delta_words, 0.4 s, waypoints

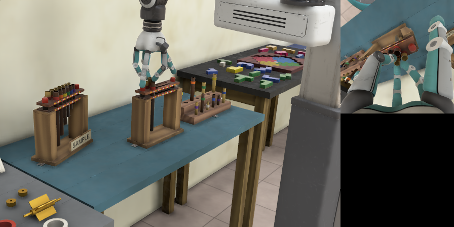R -45 392 1416, -1 100 0, -88 -1 48, 16, tips 0 -15 145, 98 -32 141, 10 13 146, -10 13 146, -100 -32 140. Base. Camera 1223, 2 34 94, 100 -5 0

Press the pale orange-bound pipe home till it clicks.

R left 1 up 2 away 1 tipaway 0 open 8t500494501i510496492m503504500r497504500l491497493
